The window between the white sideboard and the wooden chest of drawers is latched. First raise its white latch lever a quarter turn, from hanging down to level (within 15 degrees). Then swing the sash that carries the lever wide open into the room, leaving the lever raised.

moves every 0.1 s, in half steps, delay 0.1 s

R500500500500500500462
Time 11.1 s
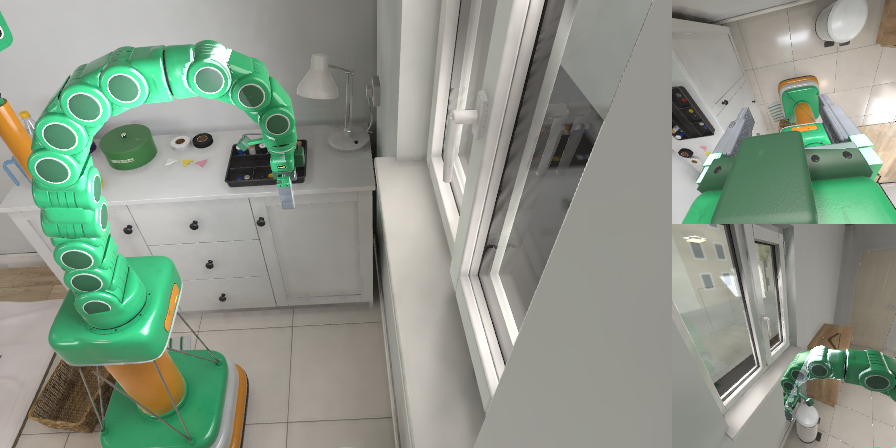C545 R462688466499600500502500400094e398600455

R508490492499500497500
R519474480499502493500
R534456467498504488500
R547440455499504482500
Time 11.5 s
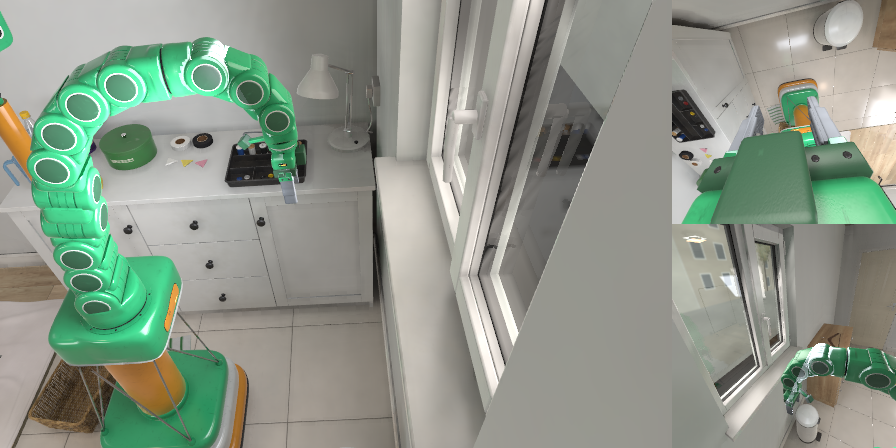C545 R466682462504600499501499400056e397599453

R553430447500504480500
R555428443500506480500
R557428444498506480500
R554428445496504479500
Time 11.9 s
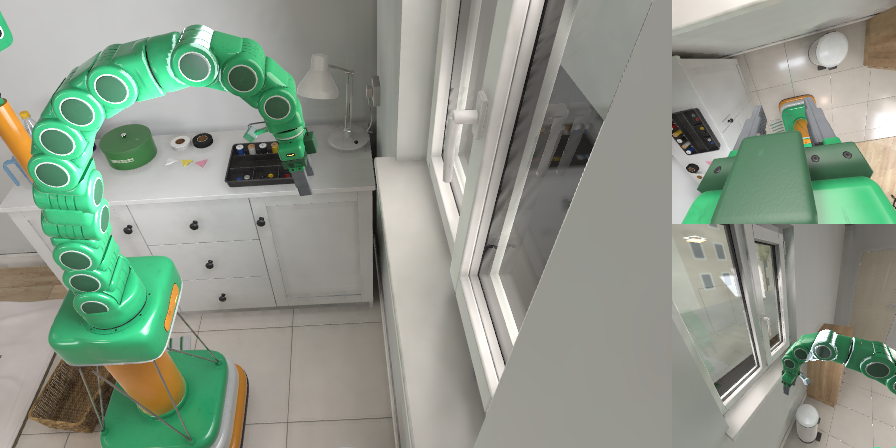C545 R477668451517599499497499400056e397596448

R552428444496504479500
R554424445498506480500
R554426445498506480500
R555426443499506478500
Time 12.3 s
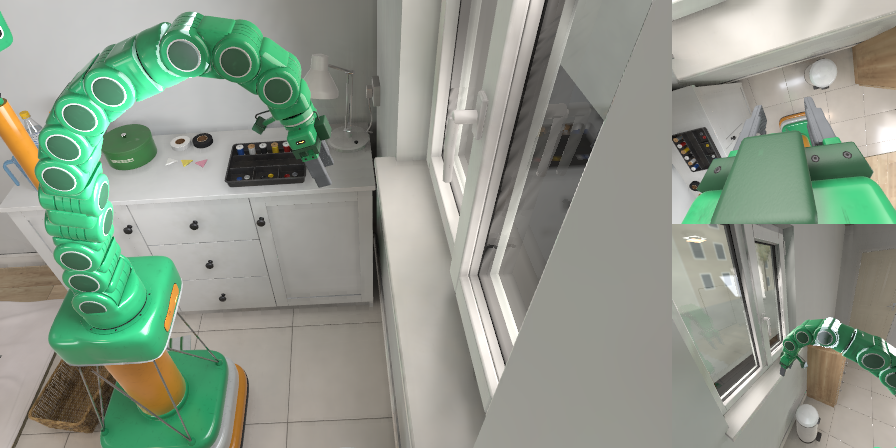C545 R489652439531595496493498400056e399594442

R555428443498504480500
R557426444496504479500
R557426444497506477500
R554426445497506477500
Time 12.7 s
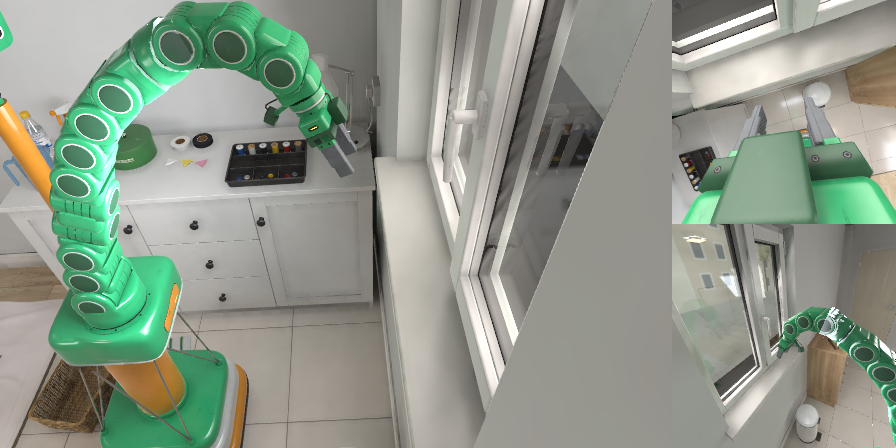C545 R501636427544589494489498401056e405594436

R553428447499504478500
R551430448498504480500
R546438454497504481500
R536454465497504486500
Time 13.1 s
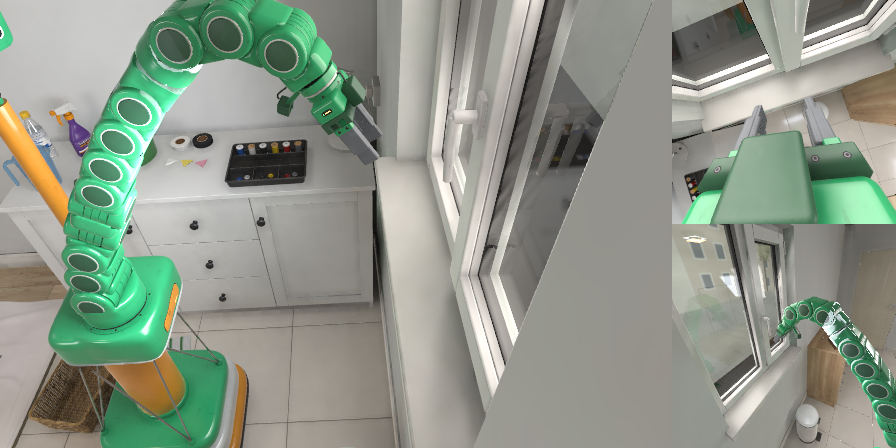C545 R512620415556582491485499401056e414597431

R527466472498504488500
R525472478498502488500e537528474
R514482487e524520475
hold
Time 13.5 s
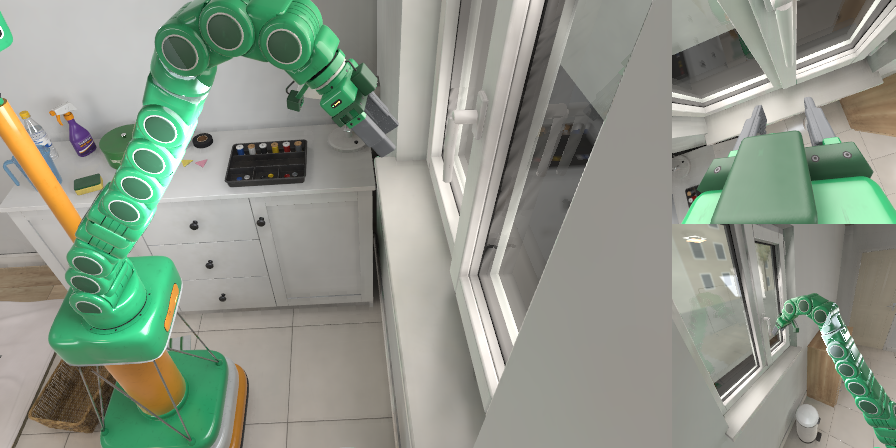C545 R518612409563577489483499401056e426605426

hold
hold
R503500499
R524508490500500496500
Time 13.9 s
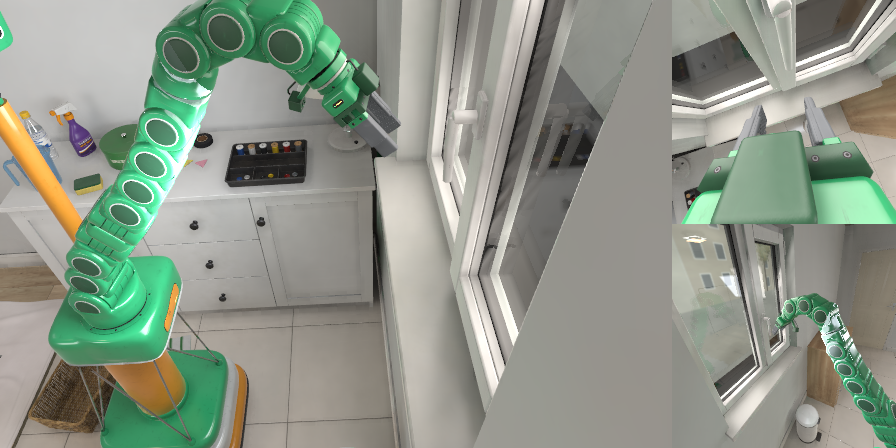C545 R518612409563577489483499401056e425604425

R549520482499500491500
R568530477498498484500
R579540473497498481500
R568540477497498486500
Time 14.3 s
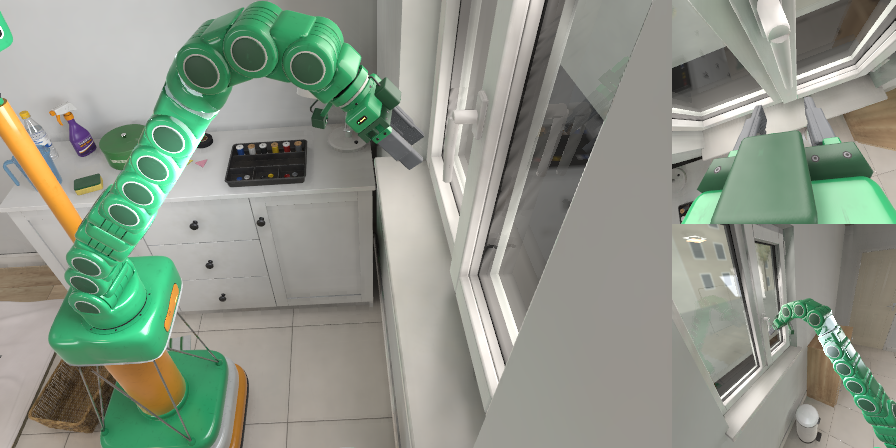C545 R532619405570571489484500401056e428607423

R555536484
R539528490500500496500
R526520496
R513512499
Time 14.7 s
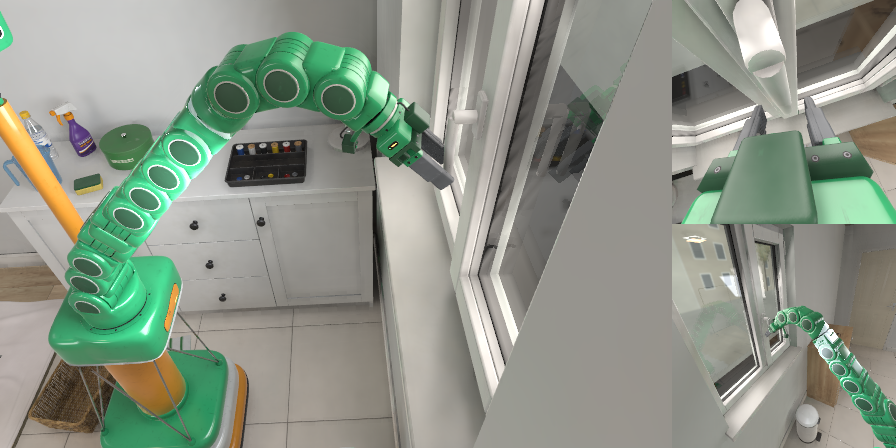C545 R541625402572568489485500401056e434612421

R504506500
hold
R500500500500500500460
R500500500500500500460
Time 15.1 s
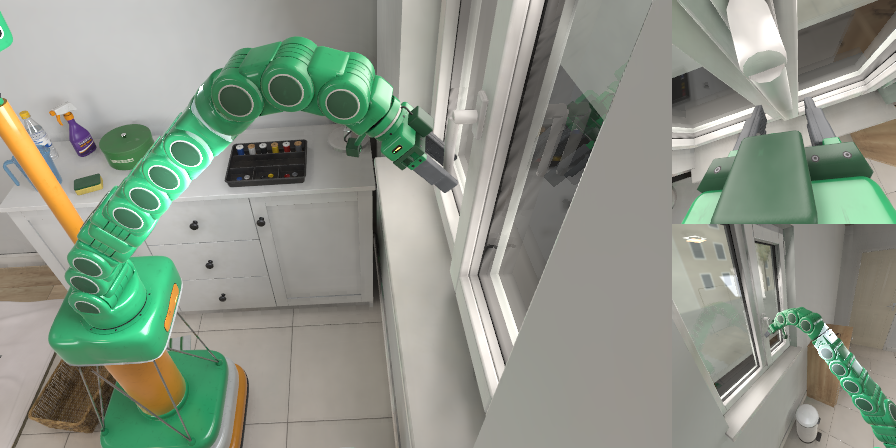C545 R542626402572568489485500401056e434612421

R500500500500500500460
R500500500500500500464
hold
hold
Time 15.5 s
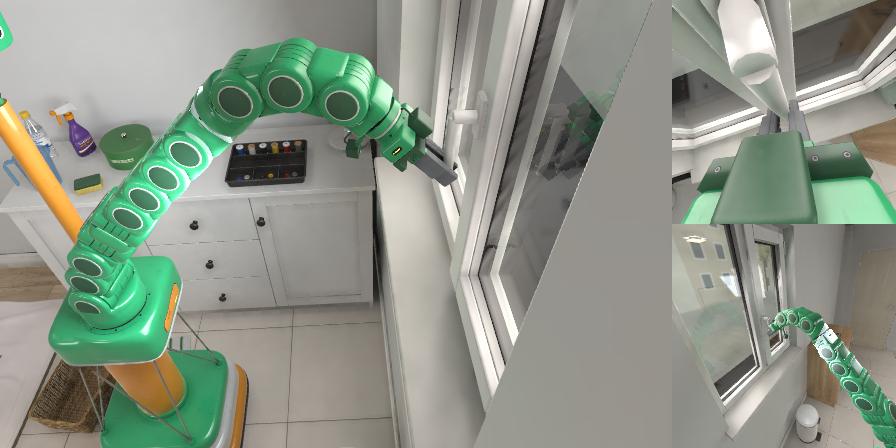C545 R542626401572568488484500401017e434612421

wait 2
R501500498489498500500
R500498489478498501500
R501498483464500502500
R500498474456502501500
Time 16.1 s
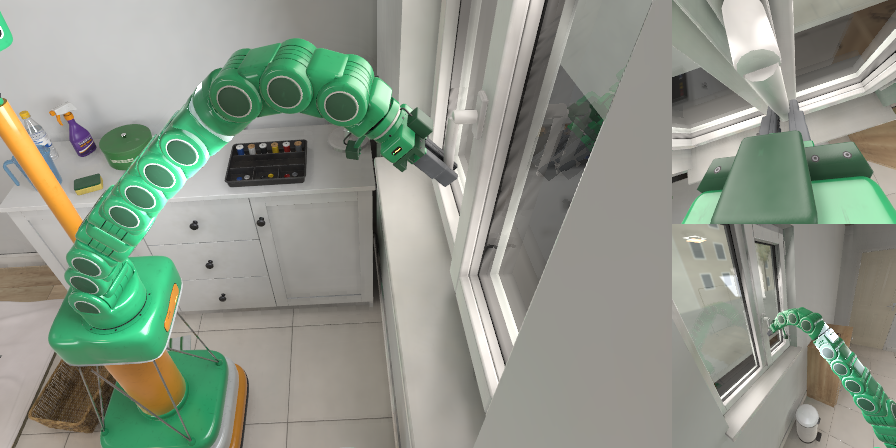C545 R542626401573567487485497401018e433611422

R500496470454502502500
R500494463452502501500
R501492461450502500500
R500490459449502502500
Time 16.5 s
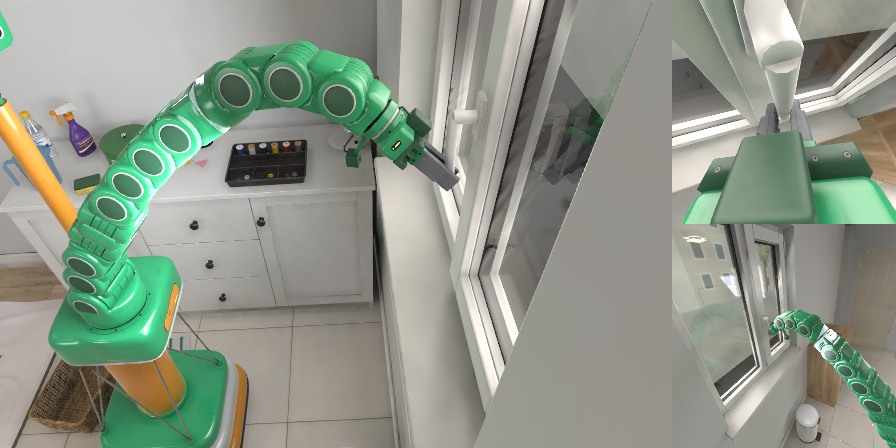C545 R542625397574561471485473405021e429609427

R501486457451504503500
R501482457452504501500
R501478457450504500500
R500476459452504501500
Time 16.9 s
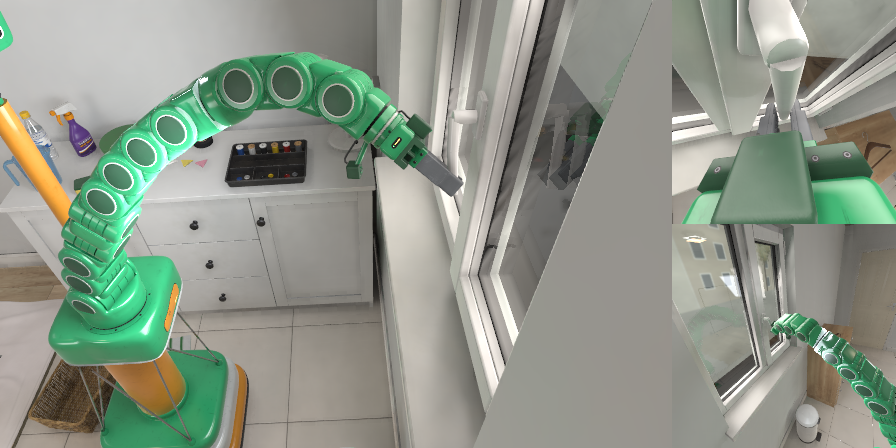C545 R542623390574550456485448416021e427609431

R499472462452504501500
R499470462452504501500
R500466465452504501500
R499464467452504501500
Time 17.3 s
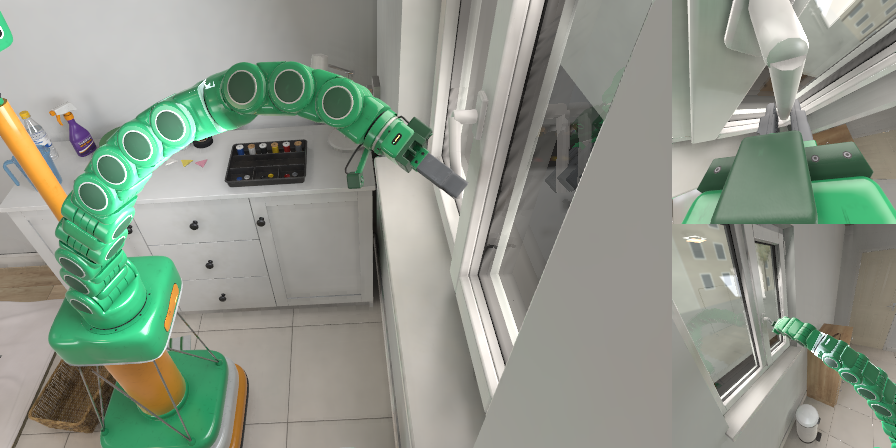C545 R542619383574536444484428433021e426610434

R498460469452504501500
R499458471452504499500
R498456475454504500500
R498456480454504500500
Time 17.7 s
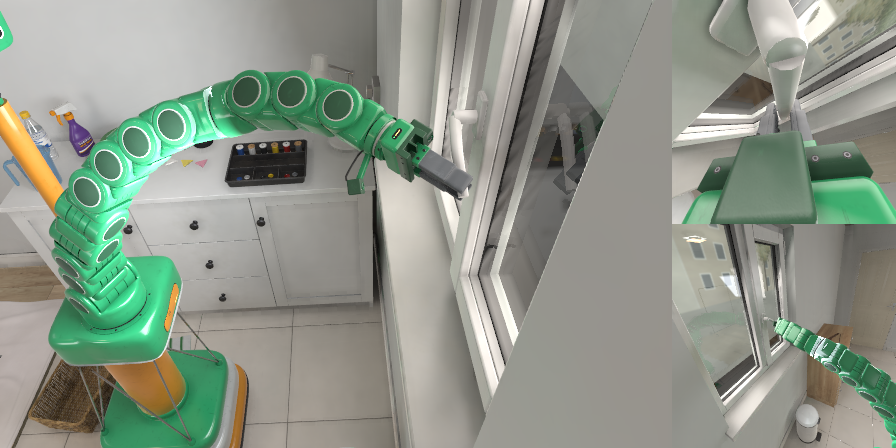C545 R542613378575518436484412456021e426613436

R497454481454506500500
R497454486457506499500
R497454488457504499500
R497456492459504500500
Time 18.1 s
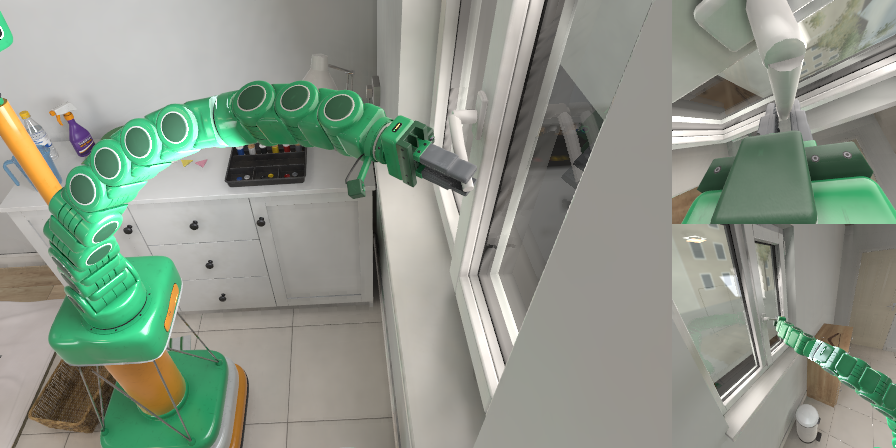C545 R542607375575501434483404479021e427618436

R498458495461506499500
R497458497461506499500
R498460499466504499500
R497466501470504498500
